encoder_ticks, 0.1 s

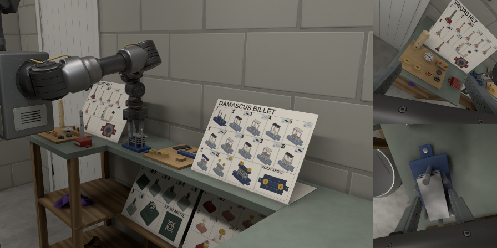R joints 103 16 -117 87 -68 13 -97, 573 -157 890, 1 0 -100, 98 -21 1, 47. L joints 34 147 -40 144 -5 12 -32, 351 427 1175, 73 -23 -64, 2 -93 36, 110. Torso joints 697. Base. Camera -618 -1226 1306, 81 54 -23, 56 -83 1
3218,2230,722,3035,1279,2200,942,47,2430,3715,1591,3684,1989,2188,1682,110,697,0,0,2048

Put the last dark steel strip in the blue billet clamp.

3226,2231,726,3038,1274,2205,944,47,2431,3715,1590,3684,1989,2188,1682,110,697,0,0,2048
